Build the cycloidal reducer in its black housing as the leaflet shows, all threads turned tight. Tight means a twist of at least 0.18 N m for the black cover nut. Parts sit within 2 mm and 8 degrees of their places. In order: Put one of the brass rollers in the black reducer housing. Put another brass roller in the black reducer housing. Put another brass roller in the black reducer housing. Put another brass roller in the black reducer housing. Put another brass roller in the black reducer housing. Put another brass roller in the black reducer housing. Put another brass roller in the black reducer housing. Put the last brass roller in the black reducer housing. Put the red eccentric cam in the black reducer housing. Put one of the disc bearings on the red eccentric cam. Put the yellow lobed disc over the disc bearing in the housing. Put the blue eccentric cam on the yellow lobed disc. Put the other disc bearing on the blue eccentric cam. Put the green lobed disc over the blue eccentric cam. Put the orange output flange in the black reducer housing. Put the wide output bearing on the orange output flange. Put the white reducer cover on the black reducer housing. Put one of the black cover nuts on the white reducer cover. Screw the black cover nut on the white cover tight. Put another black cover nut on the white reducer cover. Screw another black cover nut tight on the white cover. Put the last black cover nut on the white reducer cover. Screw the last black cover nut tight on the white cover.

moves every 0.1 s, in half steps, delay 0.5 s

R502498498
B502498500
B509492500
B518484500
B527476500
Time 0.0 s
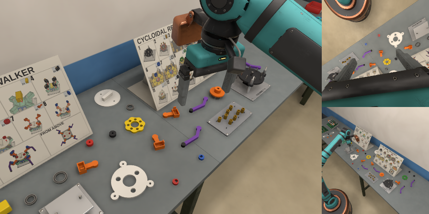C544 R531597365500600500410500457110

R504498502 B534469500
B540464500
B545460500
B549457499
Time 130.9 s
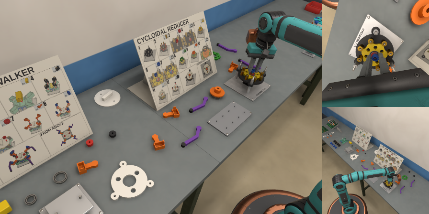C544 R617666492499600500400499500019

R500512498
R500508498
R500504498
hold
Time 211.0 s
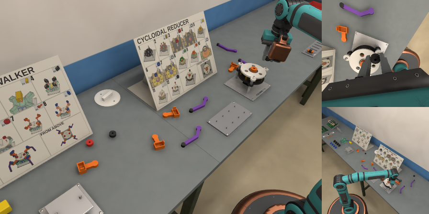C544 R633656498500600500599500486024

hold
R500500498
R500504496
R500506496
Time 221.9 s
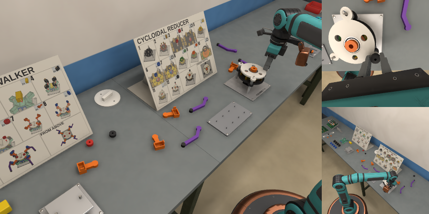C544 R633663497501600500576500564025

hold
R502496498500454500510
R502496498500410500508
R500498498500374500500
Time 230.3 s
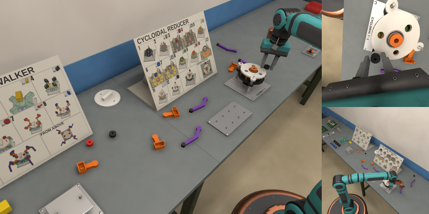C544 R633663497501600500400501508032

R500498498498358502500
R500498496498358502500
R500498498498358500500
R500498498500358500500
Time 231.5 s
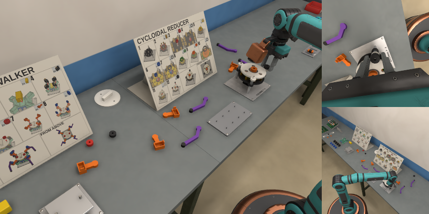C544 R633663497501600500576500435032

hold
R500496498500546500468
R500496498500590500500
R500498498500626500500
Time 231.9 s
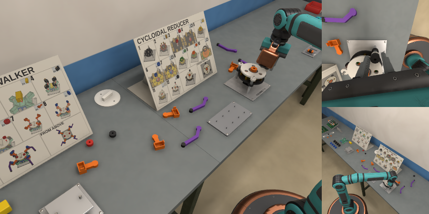C544 R633663497501600500585500448032

R500498498502638500500
R500498498502642500500
R500498498502642500500
R500498498502642500500
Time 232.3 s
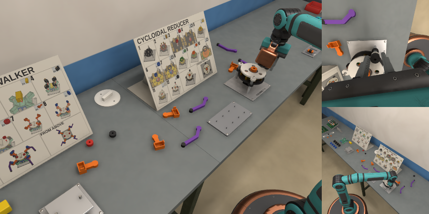C544 R633663497501600500573499432032

R500498498502642500500
R500498498502642500500
R500496498502644498500
R500496498502644498500
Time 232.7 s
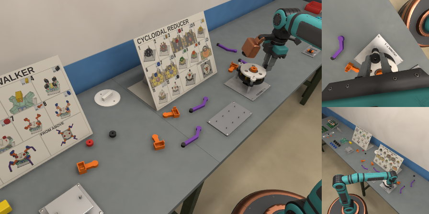C544 R633663497501600499493499400025

R502496498504642498500
R502496498504642498500
R502496498502642498500
R502496498502642498500
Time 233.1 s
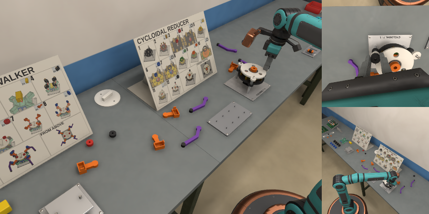C544 R633663497500600499423500436025

R500496498500642498500
R500496498500642498500
R500496498500644498500
R502496498500644498500
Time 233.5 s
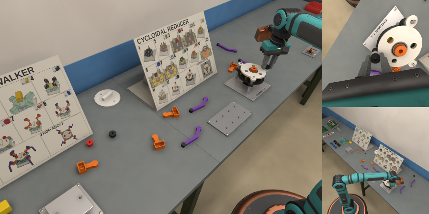C544 R633663497500600500400500502025

R502496498500642498500
R502496498500642498500
R502496498500642498500
R502496496502642498500
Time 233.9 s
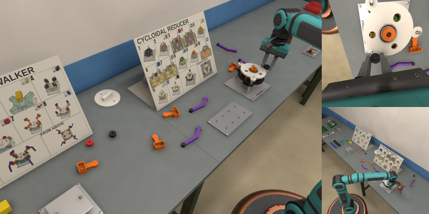C544 R633663497500600500432500573025

R502496496502642500500
R502496496502642500500
R502496496500636500500
R502496496500598500500
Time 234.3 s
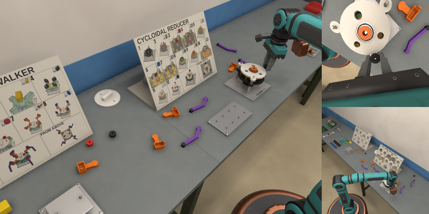C544 R633663497500600500516500599025

R502496496500554500500
hold
R502496496500506500500
hold
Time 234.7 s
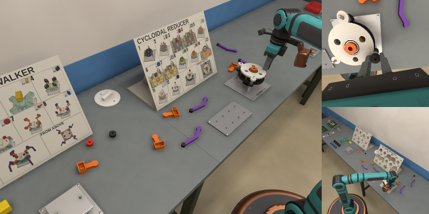C544 R633663497501600500576499565025

hold
hold
R502496496498454500510
R502496496498408500508
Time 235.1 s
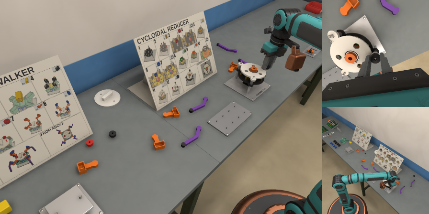C544 R633663497501600500589499545025

R500496498498370498500
R500498500500358498500
R498498500500354500500
R500498498500354500500
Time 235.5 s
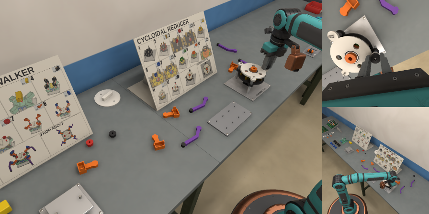C544 R633663497501600500588499548028

R500498496500354500500
R500498496500354500500
R500498498500354500500
R500498498500356500500
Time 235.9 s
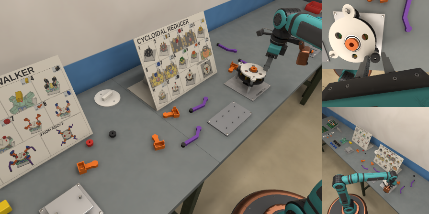C544 R633663497501600500531500595033

R500498498500356500500
R500498498500356500500
R500498498500354500500
R500498498500354500500
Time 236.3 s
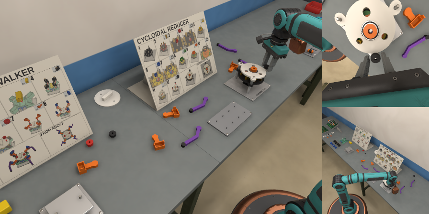C544 R633663497501600500450500587033

R500498498500354500500
R500496498498354500500
R500496498498354500500
R500498498498356500500
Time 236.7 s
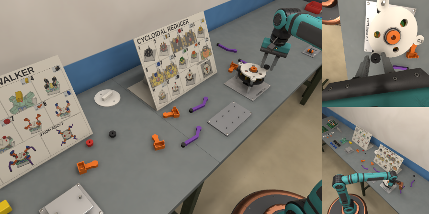C544 R633663497501600500403501523033

R500498498500356500500
R502498498500356500500
R502498498498354500500
R500498498498354500500
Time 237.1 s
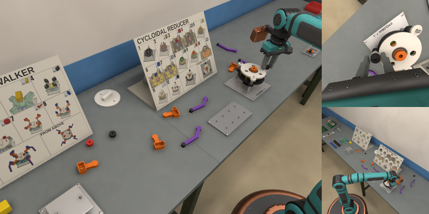C544 R633663497501600500424501435033

R500498498498354500500
R500498498498354500500
R500498498498356500500
R500498498498362500500
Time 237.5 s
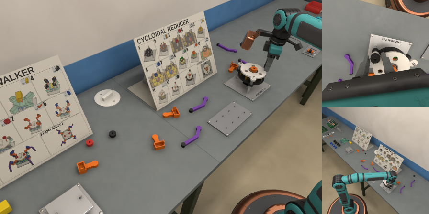C544 R633663497501600500485501401033

R500498498498400500500
hold
hold
hold
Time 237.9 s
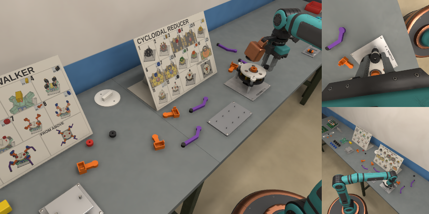C544 R633663497501600500563500422033

hold
hold
R500496498500546500467
R500496498502590500500
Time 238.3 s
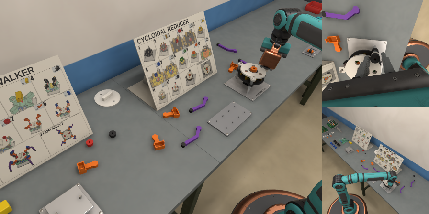C544 R633663497501600500590499456033

R500498498502628500500
R502498498502640500500
R502498498502644500500
R502498498502644500500
R502498498502644500500
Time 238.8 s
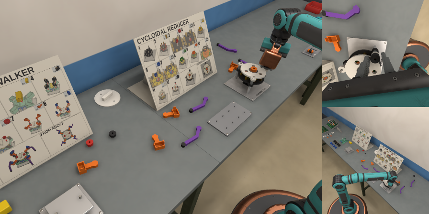C544 R633663497501600500580499440025

R502498498502644500500
R502498498502644500500
R502498498502644498500
R502498496502644498500
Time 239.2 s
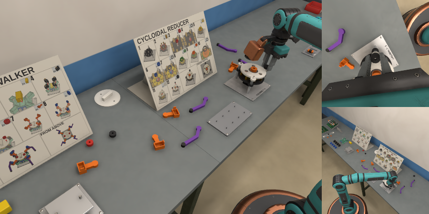C544 R633663497501600499513499401025

R502496496502644498500
R502496496502644498500
R502496496502644498500
R502496496502644498500
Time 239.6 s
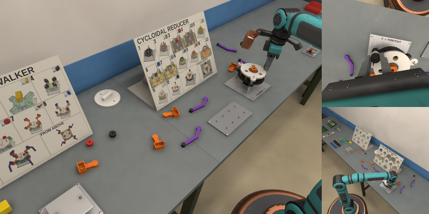C544 R633663497500600499437499423025

R502496496502644498500
R502496496500646498500
R502496496500646498500
R502496496500646498500
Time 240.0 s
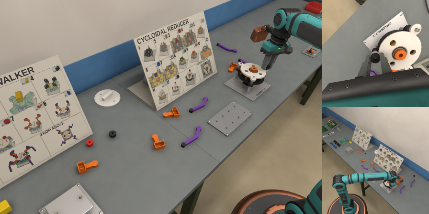C544 R633663497500600500400500493025

R500496496500644498500
R500496496500644498500
R500496496500636500500
R500496496500598500500
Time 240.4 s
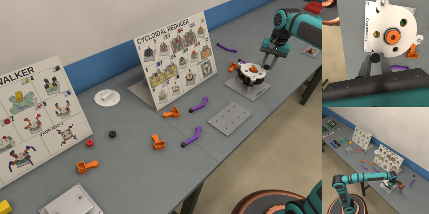C544 R633663497500600500420500561025

R502496498500556500500
hold
hold
R500496498
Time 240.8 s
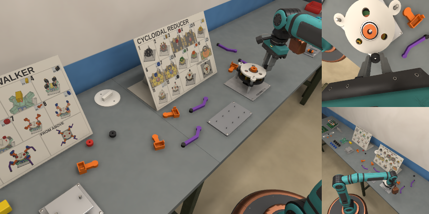C544 R633663497501600500490500599025

hold
R500496498500522500500
R500496498500558500500
R500496498502574500500
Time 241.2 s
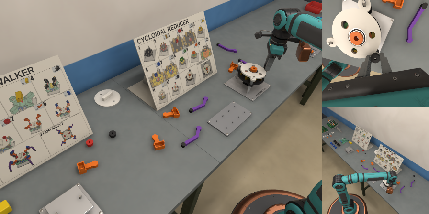C544 R633663497501600500523500597025

R500496498502556500500
R500496498500528500500
hold
hold
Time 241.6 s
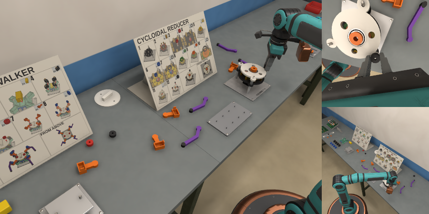C544 R633663497501600500528500596025

hold
R500498498500502500510
R500498498500502500508
hold
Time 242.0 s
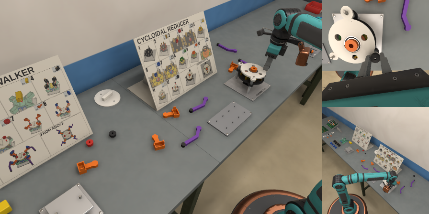C544 R633663497501600500554500584025

hold
hold
hold
R500480498
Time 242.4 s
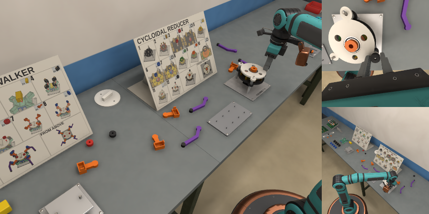C544 R633663497501600500555500584032

R500462498500494500500
R498444506500470500500
R496438516500440500500
R491446532500416500500
R489460544500404500500
R487474550500400500500
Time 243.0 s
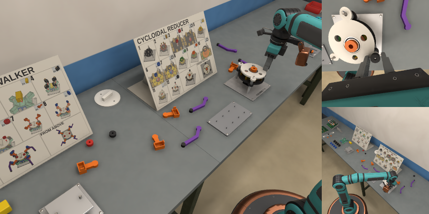C544 R633661497501600500555500584032

R487484550502398500500
R487490550502398500500
R489494548502398500500
R489498548500398500500
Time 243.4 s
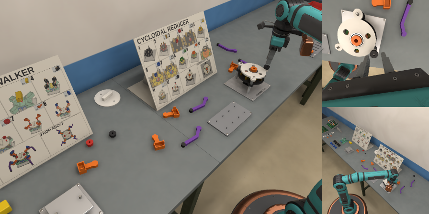C544 R632652501501600500518500598032

R489502546500398500500
R489502544500398500500
R487504542500398500500
R487502542500398500500
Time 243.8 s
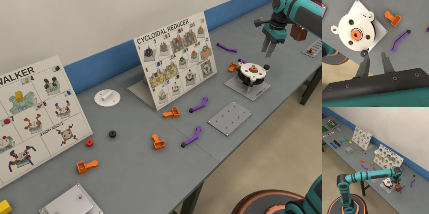C544 R630650510501600500461500592032

R487504542500398500500
R489504542500398500500
R489506540500398502500
R487506540500398502500
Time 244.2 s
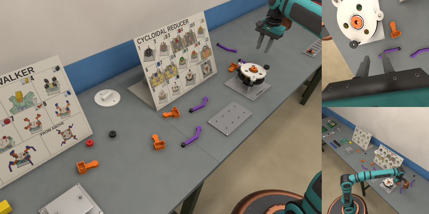C544 R628651517501600500417501556032

R487504540500398502500
R485506540502398500500
R485506542502398500500
R483506540500398500500
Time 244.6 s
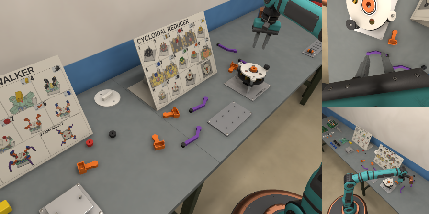C544 R626652525501600500400501501032

R481506542500398500500
R479504542500398500500
R479506542500398500500
R477506542500398500500
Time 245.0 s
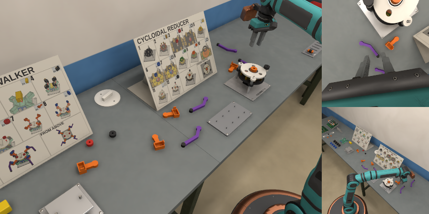C544 R624653532500600501416500446032

R477506544500398500500
R473506546500398500500
R471506546500398500500
R467508549500398500500
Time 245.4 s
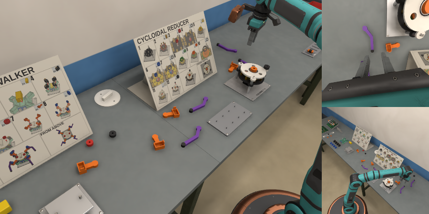C544 R621655538500600500453500412032

R463510551500402500500
R451512561500420500500
R439514571500442500500
R416518587500466500500
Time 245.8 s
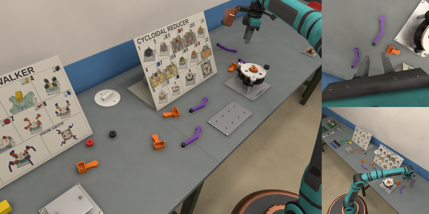C544 R617656545500600500509500400032

R400524596
R394532598
R396540594
R411550580
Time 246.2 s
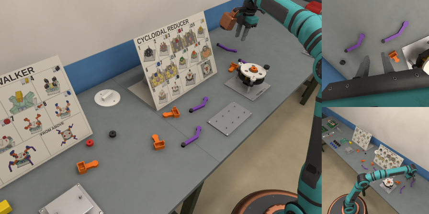C544 R611658555500600500558500418032

R427558565
R449560541
R472552524
R486534508
